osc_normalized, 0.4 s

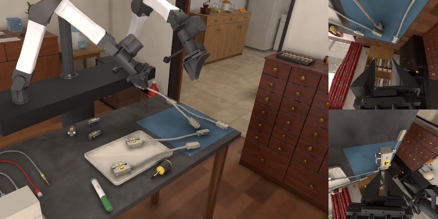R 378 90 145, 52 48 -71, -2 83 55, 9. L 552 199 211, 65 -7 -76, -13 97 -21, 47. Camera 1087 -762 617, -51 73 -46, 79 60 8

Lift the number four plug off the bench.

[-0.138, -0.582, 0.357, 0.230, -0.130, 0.057, 1.00, -0.579, -0.381, 0.125, -0.472, -0.181, -0.123, 0.09]
